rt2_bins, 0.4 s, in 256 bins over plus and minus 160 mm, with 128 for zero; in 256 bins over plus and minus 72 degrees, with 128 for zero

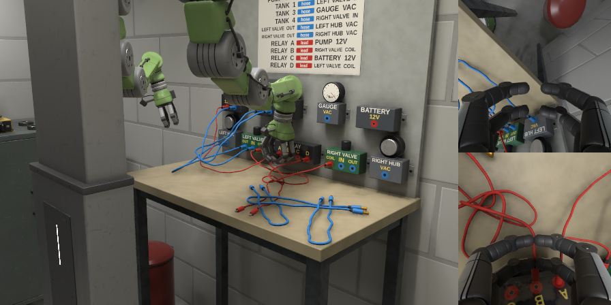R 580 20 53, 5 21 -98, 0 98 21, 0, tips 19 -7 132, 18 7 132, -18 8 130, -18 -8 130. L 489 469 133, 23 -20 -95, 65 76 0, 14, tips 19 15 131, 18 -15 130, -18 -15 131, -18 15 130. Base. Camera -517 -888 395, 68 70 -21, 72 -70 0

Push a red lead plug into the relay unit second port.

0 138 128 128 128 127 128 255 128 128 128 128 128 128 128 128 128 128 128 128 128 128 128 128 128 128 227 128 128 128 128 128 128 128 128 128 128 128 128 128 128 128
